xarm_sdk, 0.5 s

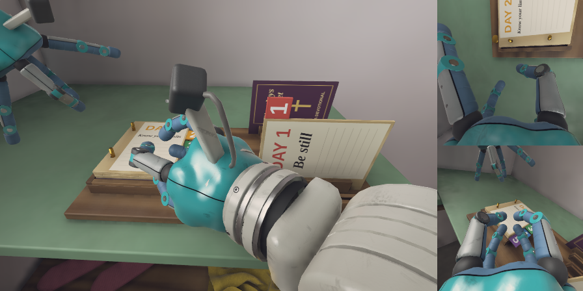R 345 118 95, 57 81 -16, 67 -57 -47, 20, tips 0 -17 123, 17 0 123, 0 17 123, -17 0 123. L 425 301 112, 41 -30 -86, -64 -77 -3, 31, tips 0 23 123, 96 0 108, 0 -22 123, -96 0 108. Base. Head 12 34. Camera 164 18 233, 82 17 -55, 20 -98 0
right.set_servo_cartesian([344.5, 118.1, 95.1, -108.8, -60.2, -18.8])
right.set_gripper_position(135)
right.move_thumb(0.0, -16.6, 123.0)
right.move_index(16.8, 0.0, 122.6)
right.move_middle(0.0, 16.8, 123.2)
right.move_ring(-16.7, 0.0, 123.1)
left.set_servo_cartesian([424.8, 300.6, 112.0, -177.9, -30.4, -41.0])
left.set_gripper_position(212)
left.move_thumb(0.0, 22.7, 123.3)
left.move_index(96.3, 0.0, 108.3)
left.move_middle(0.0, -22.1, 122.8)
left.move_ring(-96.3, 0.0, 108.3)
base.move(0.0, 0.0, 0.0)
head.move(11.5, 33.5)

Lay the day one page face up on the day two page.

right.set_servo_cartesian([338.2, 128.7, 167.1, -132.2, -73.6, 17.4])
right.set_gripper_position(194)
right.move_thumb(0.0, -21.6, 123.0)
right.move_index(20.8, 0.0, 123.6)
right.move_middle(0.0, 20.8, 123.2)
right.move_ring(-20.7, 0.0, 123.1)
left.set_servo_cartesian([425.2, 300.7, 111.9, -177.9, -30.3, -40.9])
left.set_gripper_position(214)
left.move_thumb(0.0, 22.6, 123.2)
left.move_index(97.4, 0.0, 108.2)
left.move_middle(0.0, -22.4, 122.9)
left.move_ring(-97.4, 0.0, 108.2)
base.move(-0.1, 0.0, 0.0)
